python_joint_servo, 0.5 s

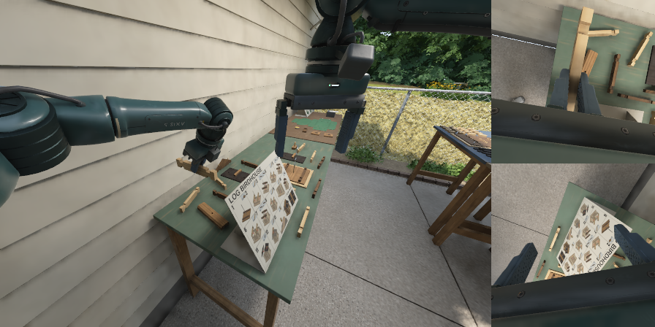R joints 145 37 -113 99 -46 98 -124, 383 -165 476, 0 0 -100, 0 100 0, 110. L joints 113 6 -112 67 -90 92 108, 590 92 328, 31 40 -86, 79 -61 0, 13. Torso joints 497. Base. Head -7 30. Camera 120 -11 601, 86 -10 -50, -12 -99 0
right.servo_j([2.535, 0.645, -1.968, 1.722, -0.809, 1.705, -2.169])
right.gripper.move(0.110)
left.servo_j([1.971, 0.107, -1.949, 1.172, -1.576, 1.603, 1.892])
left.gripper.move(0.013)
torso.move(0.497)
base.move(0.000, 0.000, 0.000)
head.move(-0.119, 0.518)

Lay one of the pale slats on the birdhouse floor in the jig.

left.servo_j([1.972, 0.108, -1.949, 1.172, -1.576, 1.604, 1.892])
left.gripper.move(0.000)
base.move(0.004, -0.077, 0.004)
